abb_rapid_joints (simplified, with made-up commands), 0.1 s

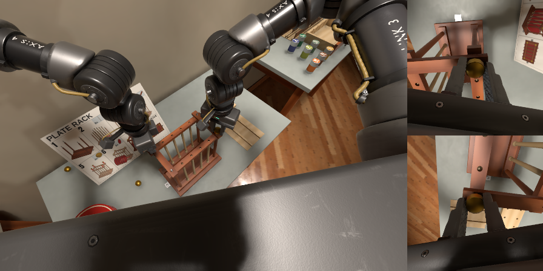R joints 105 13 -118 125 -62 -1 -125, 398 -116 1070, 0 0 -100, 60 80 -1, 24. L joints 101 15 -112 130 -68 -4 127, 378 121 1070, 1 0 -100, 97 26 1, 26. Torso joints 896. Base. Head -11 61. Camera 113 -12 1573, 47 -9 -88, -18 -98 0
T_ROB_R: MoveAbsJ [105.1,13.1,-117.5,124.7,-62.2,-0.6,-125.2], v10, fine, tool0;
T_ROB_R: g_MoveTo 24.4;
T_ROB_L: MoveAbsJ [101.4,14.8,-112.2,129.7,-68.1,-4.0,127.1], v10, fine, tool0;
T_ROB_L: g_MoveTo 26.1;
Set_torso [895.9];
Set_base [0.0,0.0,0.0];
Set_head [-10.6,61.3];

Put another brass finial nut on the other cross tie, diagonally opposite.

T_ROB_R: MoveAbsJ [104.0,13.6,-116.6,124.6,-63.3,-1.0,-96.6], v50, fine, tool0;
T_ROB_R: g_MoveTo 0.0;
T_ROB_L: MoveAbsJ [101.5,14.2,-112.9,129.1,-67.6,-3.5,98.0], v30, fine, tool0;
T_ROB_L: g_MoveTo 0.3;
Set_torso [895.0];
